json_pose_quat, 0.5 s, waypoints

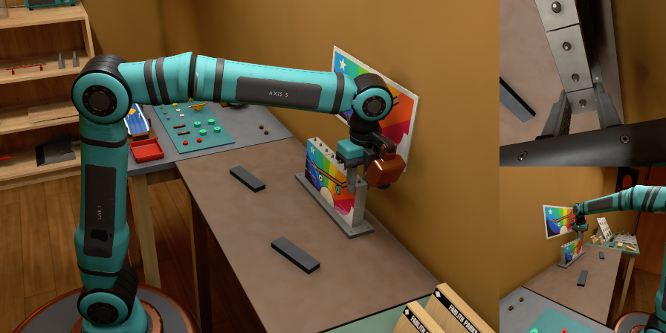R 598 -334 122, 0 -1 -100, 99 -17 0, 29. Camera -141 -1042 801, 45 72 -53, 85 -53 0
{"arm": {"position": [0.598, -0.334, 0.122], "rotation": [0.002, 0.766, 0.643, -0.003], "gripper": 0.029}}

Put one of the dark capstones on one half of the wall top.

{"arm": {"position": [0.598, -0.334, 0.129], "rotation": [-0.002, 0.766, 0.643, 0.000], "gripper": 0.056}}
